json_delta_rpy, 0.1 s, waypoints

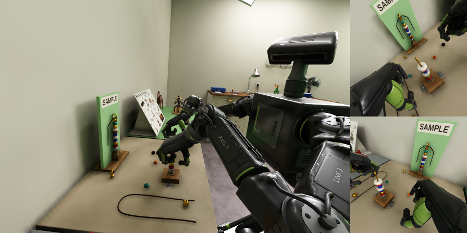R 449 -91 110, -5 51 -86, 99 10 0, 25, tips 16 19 107, 16 75 108, 6 44 74, -10 40 66, -22 39 60. L 462 92 100, -2 -10 -99, -97 24 -1, 23, tips 16 -21 107, 17 -73 107, 6 -44 74, -10 -40 65, -21 -39 59. Base. Camera 494 584 408, -6 -96 -26, -100 4 6

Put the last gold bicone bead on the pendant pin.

{"right": {"position": {"x": 0.0, "y": -0.3, "z": -0.2}, "rotation": {"roll": -0.2, "pitch": 0.0, "yaw": 0.3}, "thumb": {"thumb_x": -0.1, "thumb_y": 0.1, "thumb_z": 0.0}, "index": {"index_x": 0.0, "index_y": 0.8, "index_z": 0.1}, "middle": {"middle_x": 0.2, "middle_y": 0.3, "middle_z": -0.3}, "ring": {"ring_x": 0.0, "ring_y": 0.0, "ring_z": 0.1}, "little": {"little_x": 0.2, "little_y": 0.0, "little_z": 0.0}}, "left": {"position": {"x": -7.9, "y": 17.3, "z": -14.1}, "rotation": {"roll": -3.3, "pitch": 0.7, "yaw": 4.1}, "grip": 0.22, "thumb": {"thumb_x": 0.0, "thumb_y": -0.4, "thumb_z": -1.0}, "index": {"index_x": -0.2, "index_y": 1.3, "index_z": -0.1}, "middle": {"middle_x": 0.0, "middle_y": 0.5, "middle_z": 0.6}, "ring": {"ring_x": -0.1, "ring_y": 0.0, "ring_z": 0.2}, "little": {"little_x": 0.3, "little_y": 0.0, "little_z": 0.1}}, "base": {"forward": 0.0, "left": 0.6, "turn_left": 0.0}}
